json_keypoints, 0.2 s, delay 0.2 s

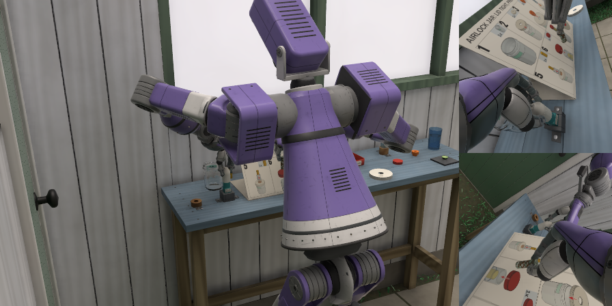R 429 -124 146, 43 -1 -90, 2 100 0, 2, tips 15 34 124, 16 58 126, 7 45 62, -10 43 56. L 478 81 114, -1 0 -100, -52 85 0, 22, tips 15 -28 124, 24 -65 125, 5 -64 125, -10 -43 55. Base. Camera -1179 708 863, 87 -34 -36, -37 -93 -3
{"right": {"points": [377.4, -123.0, 254.7, 429.0, -135.6, 146.5, 429.5, -113.4, 146.4], "thumb": [15.3, 34.3, 124.3], "index": [15.8, 57.9, 125.8], "middle": [6.6, 45.1, 62.3], "ring": [-10.0, 42.6, 55.7]}, "left": {"points": [478.7, 81.3, 233.8, 466.9, 99.2, 113.9, 489.0, 63.3, 113.7], "thumb": [15.5, -27.6, 124.3], "index": [23.7, -65.2, 125.0], "middle": [5.4, -64.4, 124.7], "ring": [-9.9, -42.7, 55.5]}, "base": [0.0, 0.0, 0.000]}

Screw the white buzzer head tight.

{"right": {"points": [377.5, -122.4, 254.2, 429.1, -133.8, 146.0, 429.5, -113.8, 145.9], "thumb": [15.9, 46.0, 121.1], "index": [17.9, 45.3, 121.5], "middle": [6.6, 45.1, 62.2], "ring": [-10.0, 42.7, 55.6]}, "left": {"points": [478.5, 80.4, 233.4, 475.6, 94.3, 113.4, 481.2, 67.3, 113.3], "thumb": [14.5, -38.7, 121.3], "index": [22.7, -58.7, 123.5], "middle": [6.4, -59.9, 123.2], "ring": [-9.8, -42.4, 55.7]}, "base": [0.0, 0.1, 0.000]}
